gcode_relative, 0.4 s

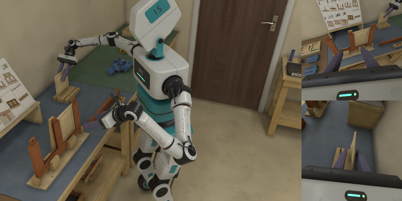R 488 -580 142, 53 51 -68, 72 -69 5, 34. L 480 222 352, 49 -69 -53, -82 -58 0, 66. Base. Camera 716 1294 1194, -36 -74 -56, -91 42 2

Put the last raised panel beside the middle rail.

T1 G91 G1 X0.0 Y0.1 Z0.1 A-0.5 B0.1 C0.0 S0.0
